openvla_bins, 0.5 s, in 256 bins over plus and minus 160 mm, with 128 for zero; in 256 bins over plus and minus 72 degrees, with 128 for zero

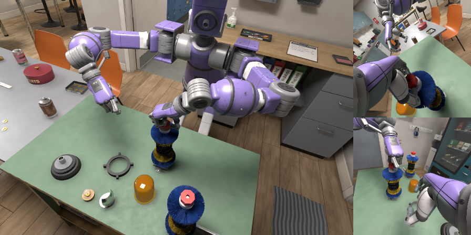R -227 -38 755, 29 57 77, 38 67 -64, 30, tips 16 16 107, 16 78 108, 6 44 75, -10 40 66. L -45 35 719, -7 71 70, 96 24 -15, 25, tips 17 -19 107, 17 -73 108, 6 -44 63, -10 -42 56. Base. Camera 776, 8 -71 -70

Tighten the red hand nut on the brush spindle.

128 128 128 128 128 128 79 128 128 128 128 128 128 128 128 128 128 128 128 129 128 128 134 64 64 84 127 131 128 127 124 128 128 129 137 128 130 135 128 128 128
